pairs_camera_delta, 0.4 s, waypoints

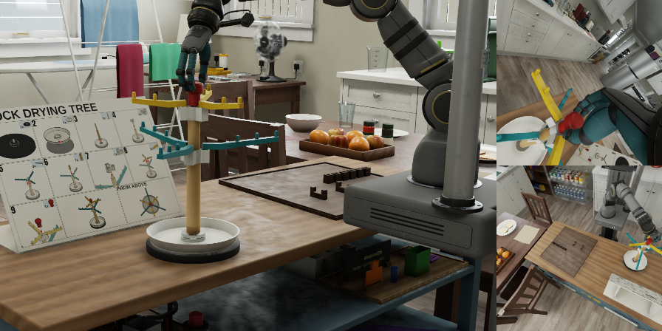R -102 -157 1472, -3 98 21, -43 18 -89, 31, tips 13 17 105, 18 61 105, 4 61 105. Base. Camera 495, 2 -98 -21

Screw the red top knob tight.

position x=+0 y=+0 z=-1 rotation rx=-0.4 ry=+20.5 rz=+4.4 grip=-17 thumb thumb_x=+0 thumb_y=+8 thumb_z=-1 index index_x=+0 index_y=-5 index_z=+0 middle middle_x=+0 middle_y=-3 middle_z=-1
